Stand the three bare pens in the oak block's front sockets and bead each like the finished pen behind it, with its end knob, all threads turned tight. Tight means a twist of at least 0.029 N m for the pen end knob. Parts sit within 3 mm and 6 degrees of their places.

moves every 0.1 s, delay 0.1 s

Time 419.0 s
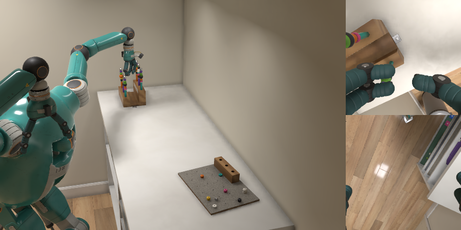C525 R401649517500600500571500571126t500425646i512574647m488574647e355628472 L440689777500600501471501404018t500519629i512483631m488483631e382645733

L529504453499482500500
L527507453499481500500
L526508453499481500500
L526508453500482500500
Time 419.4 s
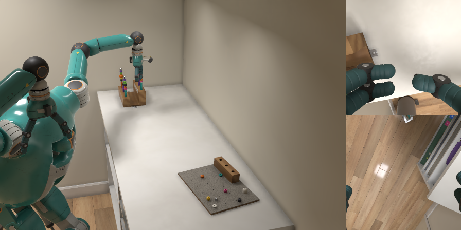C525 R401649517500600500571500571126t500425646i512574647m488574647e355628472 L453691757500600500499500400018t500518629i512483631m488483631e383642732

L526508452500482500500e513500501
L526509453500482499500e517501501
L526509453499482499500e521501501
L526509453499482500500
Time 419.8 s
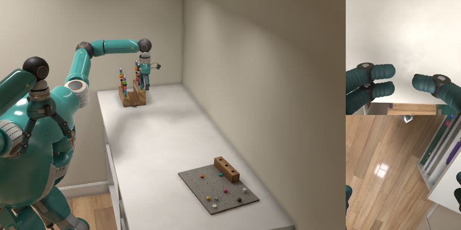C525 R401649517500600500571500571126t500425646i512574647m488574647e355628472 L464695736500600501525501403018t500518629i512483631m488483631e389641732

L525508453500482500500
L523508456500483500500
L521507461499484500500
L517506470499488500500
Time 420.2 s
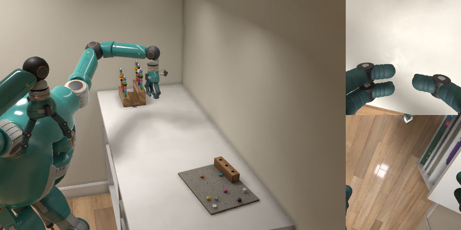C525 R401649517500600500571500571126t500425646i512574647m488574647e355628472 L475699716500600500549501413018t500518629i512483631m488483631e400640732

L511504480500492499500
L505501490500496499500
hold
L500500501
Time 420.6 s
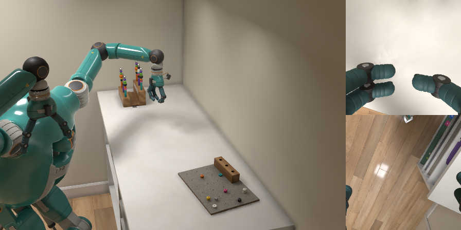C525 R401649517500600500571500571126t500425646i512574647m488574647e355628472 L479700709500600500558500419018t500518629i512483631m488483631e407641731

hold
hold
hold
B501498500
B505494500
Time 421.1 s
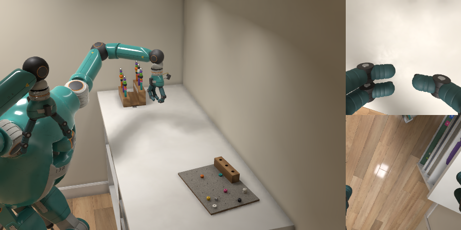C525 R401649517500600500571500571126t500425646i512574647m488574647e355628472 L479700709500600500558500418018t500518629i512483631m488483631e407641731

B510488500
B514483500
B518477501
B522473501
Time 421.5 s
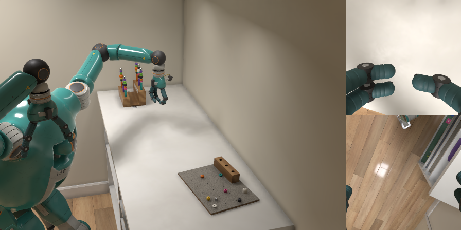C525 R403649511500600500571500571126t500425646i512574647m488574647e357628466 L482700702500600500558500418018t500518629i512483631m488483631e409641725

B525469500
B527467500
B528466501
B528465501
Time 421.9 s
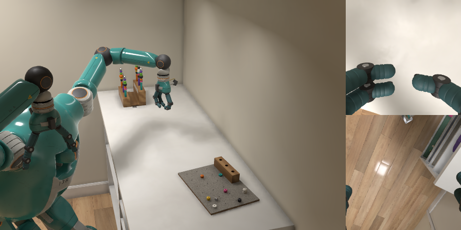C525 R410649494500600500570500571126t500425646i512574647m488574647e363628451 L488700686500600500558500419018t500518629i512483631m488483631e416641710

B527466501
B526468500
B524471500
B520475500
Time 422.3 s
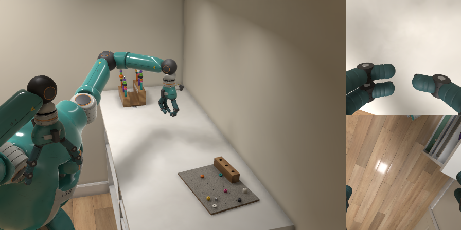C525 R418649476500600500570500571126t500425646i512574647m488574647e371628433 L495700668500600500558500419018t500518629i512483631m488483631e423641692

B516480501
B512485501
B507491500
hold
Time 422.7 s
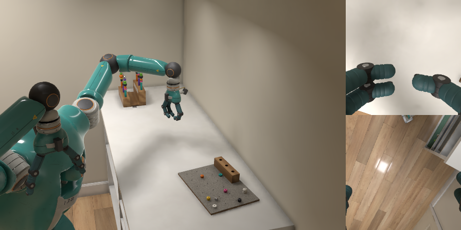C525 R422649467500600500570500571126t500425646i512574647m488574647e376628422 L499700659500600500558500419018t500518629i512483631m488483631e427641681

hold
L500501500500499500500 B500500500
L505503491500495500500
L512505480500490500500
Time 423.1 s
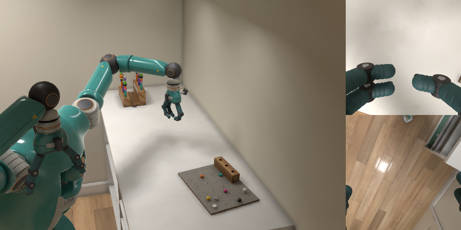C525 R422649467500600500570500571126t500425646i512574647m488574647e376628421 L499700658500600500560500420018t500518629i512483631m488483631e428641680

L518508471500484500500
L522510465500479500500
L524512460500476500500
L526513457500474500500
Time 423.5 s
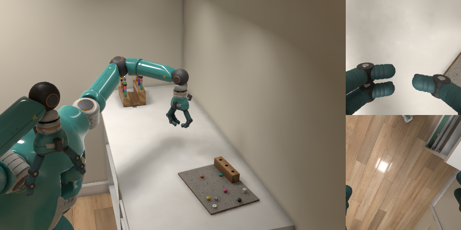C525 R422649467500600500570500571126t500425646i512574647m488574647e376628421 L508704645500600500578500438018t500518629i512483631m488483631e438642677

L527513456500473500500
L526512456500474500500
L526512456500474499500
L526513457500474499500e536510474
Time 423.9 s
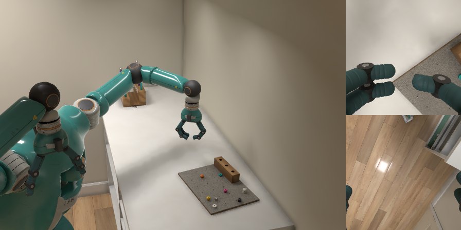C525 R422649466500600500570500571126t500425646i512574647m488574647e376628421 L519709625499600500596501473018t500518629i512483631m488483631e457648670

L526513456499474500500
L526512456500473500500
L526513456500473500500
L526513456500474499500
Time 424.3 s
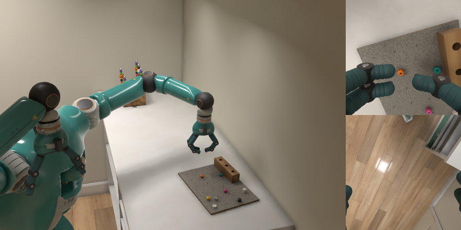C525 R422649466500600500570500571126t500425646i512574647m488574647e376628421 L531715606499600500599501513018t500518629i512483631m488483631e473653657

L525513457500474499500
L525512457500474500500
L526513456500474500500
L525514458500475500500
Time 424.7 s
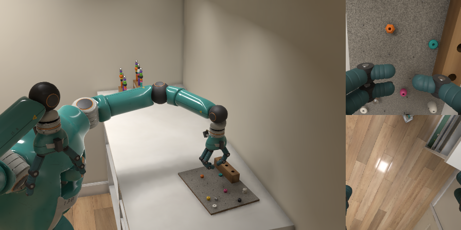C525 R422649467500600500570500571126t500425646i512574647m488574647e376628421 L543720587499600500587501550018t500518629i512483631m488483631e485659639

L521518465500479499500
L516523473500484499500
L509523485500491499500
L503519494500496499500
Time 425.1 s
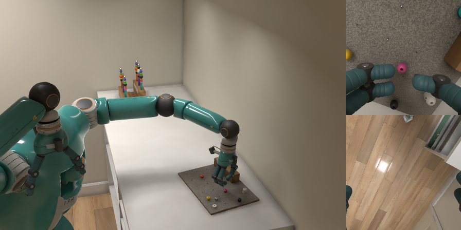C525 R422649466500600500570500571126t500425646i512574647m488574647e376628421 L551729573500600500569500572018t500518629i512483631m488483631e492664620

L501510500
L500503500
hold
L500500500
L500502501
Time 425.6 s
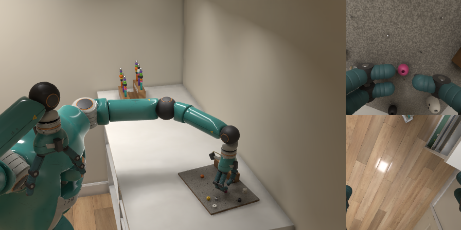C525 R422649466500600500570500571126t500425646i512574647m488574647e376628421 L551733572500600500568500574018t500518629i512483631m488483631e492667618

L500508501
L501513501
L501515501
L501514500
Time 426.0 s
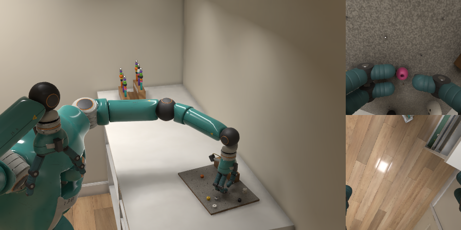C525 R422649466500600500570500571126t500425646i512574647m488574647e376628421 L552736573500600500568500574018t500518629i512483631m488483631e492669618

L500509500
hold
hold
Lt500497500i500504500m500504500
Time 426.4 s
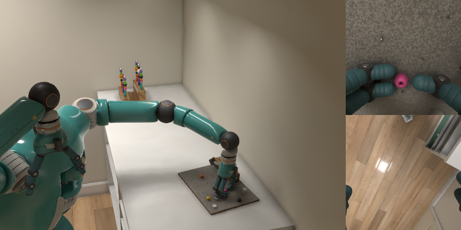C525 R422649466500600500570500571126t500425646i512574647m488574647e376628421 L552739573500600500568500573018t500518629i512483630m488483631e492670617

Li500505500m500505500
Lt500496500
Lt500496500i500505500m500505500
Li500505500m500505500
Lt500496500i500505500m500505500
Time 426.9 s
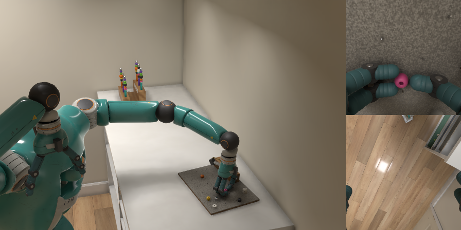C525 R422649466500600500570500571126t500425646i512574647m488574647e376628421 L552739573500600500568500573010t500515629i512488630m488488630e492671617

Lt500496500i500505500m500505500
Lt500501500i500501500m500501500
L500502501t500499499i500501499m500501499
Lt500498498i500502498m500502498
hold
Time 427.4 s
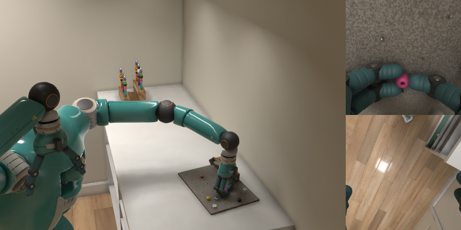C525 R422649466500600500570500571126t500425646i512574647m488574647e376628421 L552739573500600500568500573006t500514629i512491630m488491630e492670617

Lt500497499i500503499m500503499
Lt500497499
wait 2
L500491501
L500480501
L500466500
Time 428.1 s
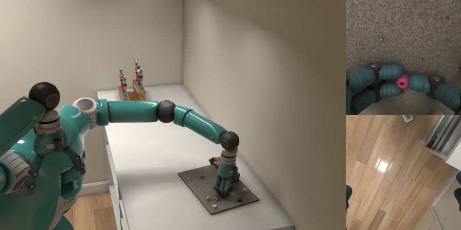C525 R422649466500600500570500571126t500425646i512574647m488574647e376628421 L552738573500600500568500573005t500513629i512491630m488491630e492670618

L498459503e499476505
L492460516
L484467530500499501500
L479479541500498501500
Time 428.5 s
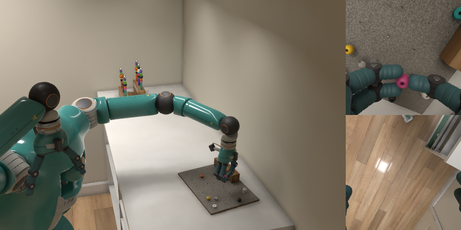C525 R422649466500600500570500571126t500425646i512574647m488574647e376628421 L550722576501600500568499574005t500513629i512491630m488491630e491661622

L477487546500498500500
L475492547500498500500
L475492548500498501500
L475492548500498501500
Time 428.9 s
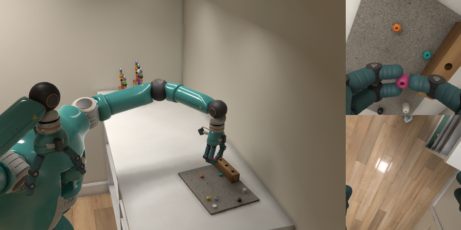C525 R422649466500600500570500571126t500425646i512574647m488574647e376628421 L540715595501600500566500576005t500513629i512491630m488491630e483655643

L475492548500498500500
L475492548500498500500
L475492548500498501500
L475492548
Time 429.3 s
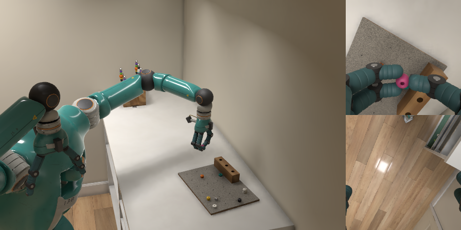C525 R422649466500600500570500571126t500425646i512574647m488574647e376628421 L529712616501600500563500578005t500513629i512491630m488491630e469651661

L475492547500499501500
L475492547500498500500
L475492548500498500500
L477492544500498501500
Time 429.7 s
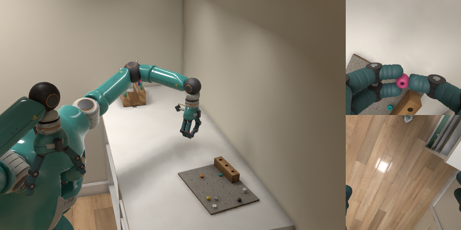C525 R422649466500600500570500571126t500425646i512574647m488574647e376628421 L517708637500600499561500579005t500513629i512491630m488491630e451646673

L480493539
L485495529500499500500
L489497520e484499505
L494498510
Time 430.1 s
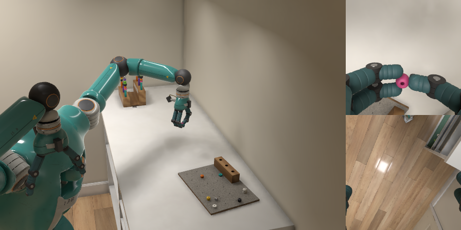C525 R422649466500600500570500571126t500425646i512574647m488574647e376628421 L508706653500600499559501581005t500513629i512491630m488491630e438642678

L499499503
hold
hold
hold
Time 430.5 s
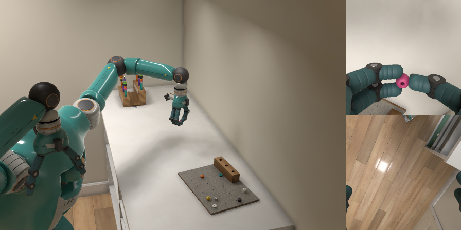C525 R422649466500600500570500571126t500425646i512574647m488574647e376628421 L507705656500600499559501581005t500513629i512491630m488491630e436642678

B498503500
B495507500
B491512500
B487517500
